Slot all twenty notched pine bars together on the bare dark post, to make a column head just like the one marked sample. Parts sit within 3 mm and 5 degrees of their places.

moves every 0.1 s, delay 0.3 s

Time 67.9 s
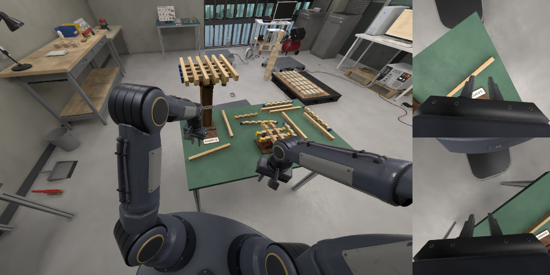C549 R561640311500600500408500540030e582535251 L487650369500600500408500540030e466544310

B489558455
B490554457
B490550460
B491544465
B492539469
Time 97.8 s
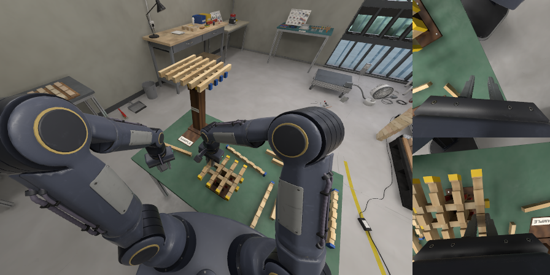C549 R506655340500600500418500557017e544546292 L452650331500600500409500459030e445532280

R500504499
R500509499
R501511499
R501509499500500501513
R501506499
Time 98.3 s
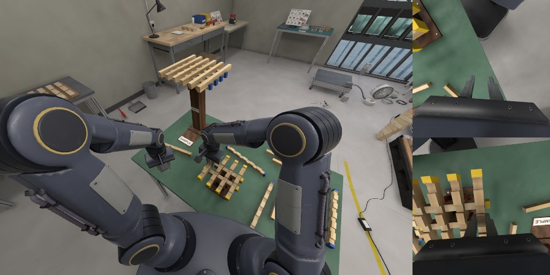C549 R506657340500600500418500558017e544547294 L452650331500600500409500459030e445532280

hold
hold
hold
R500499499
hold
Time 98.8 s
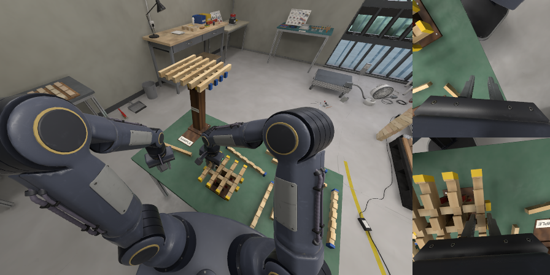C549 R507660340499600500418500558030e543548295 L452650331500600500409500459030e445532280

hold
R501487499 L512498503500498500500
R504475500500498500500 L525497507500496500500
R521473503500492500500 L539495511500495500500
R541481506500487500500 L547495514500493500500
R552488508500484500500 L552495516500492500500
R554495509500484500500 L551495515501492500500
